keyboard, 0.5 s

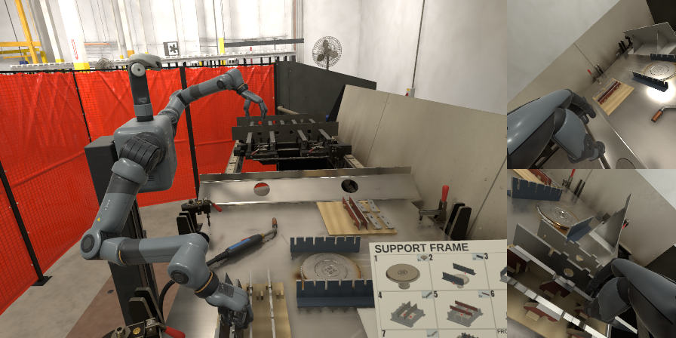R -80 628 568, 0 100 0, 100 0 -3, 8, tips 16 33 123, 24 57 124, 6 58 125, -14 43 56. L -4 228 1389, 0 100 -1, -98 0 22, 45, tips 17 -16 123, 26 -78 125, 6 -77 125, -15 -78 121. Base. Camera 714, -2 34 94, 100 5 0

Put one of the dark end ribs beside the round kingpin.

R> d1 w15 x2 thumb 0 1 -1
